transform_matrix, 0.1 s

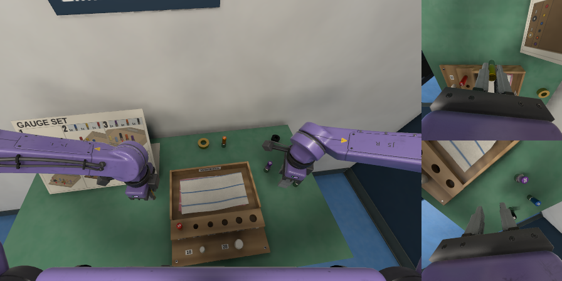R 381 -240 147, 0 0 -100, 96 -29 0, 36. L 335 195 133, 0 1 -100, 100 -4 0, 17. Base. Head 0 54. Camera 124 0 711, 59 0 -81, 0 -100 0
right matrix: 0.294 0.956 0.000 0.381 0.956 -0.294 0.000 -0.240 0.000 0.000 -1.000 0.147; gripper: 0.036
left matrix: 0.041 0.999 0.000 0.335 0.999 -0.041 0.013 0.195 0.013 -0.001 -1.000 0.133; gripper: 0.017
base: 0.000 0.000 0.000
head: 0.002 0.941

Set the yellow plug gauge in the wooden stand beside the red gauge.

right matrix: 0.294 0.956 0.000 0.381 0.956 -0.294 0.002 -0.240 0.002 0.000 -1.000 0.147
left matrix: 0.041 0.999 0.000 0.311 0.999 -0.041 -0.001 0.120 -0.001 0.000 -1.000 0.142; gripper: 0.000
